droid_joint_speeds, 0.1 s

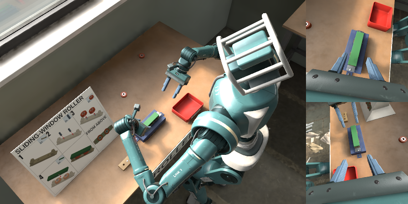R joints 48 28 -50 126 -112 82 -3, 358 19 146, 10 64 -76, 99 -15 0, 56. L joints 25 58 -22 114 -83 87 -58, 381 217 95, -4 -60 -80, -100 10 -2, 54. Torso joints 404. Base. Camera -43 771 1311, 31 -47 -83, -84 -54 -1

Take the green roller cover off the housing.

[0.00, 0.00, 0.00, 0.01, -0.01, 0.00, 0.01, 0.49, 0.07, -0.07, -0.05, -0.04, -0.02, 0.07, -0.04, 0.50, 0.000, 0.000, 0.000, 0.00]
